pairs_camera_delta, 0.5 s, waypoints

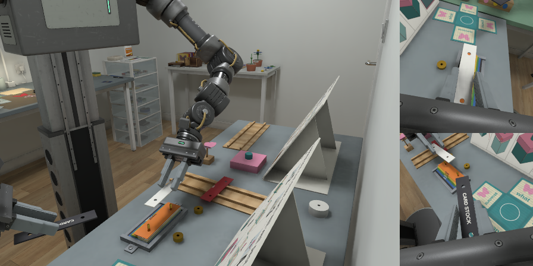R -275 164 544, 70 41 58, 49 31 -81, 27. L -78 126 740, -35 82 -45, -89 -14 43, 27. Base. Camera 487, -3 -93 -37

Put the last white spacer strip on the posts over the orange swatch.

R: position x=+0 y=+0 z=+0 grip=-5 | L: position x=-13 y=+44 z=-14 rotation rx=+0.2 ry=+1.9 rz=+0.8 grip=-6 | base forward=+0 left=+0 turn_left=+0.0
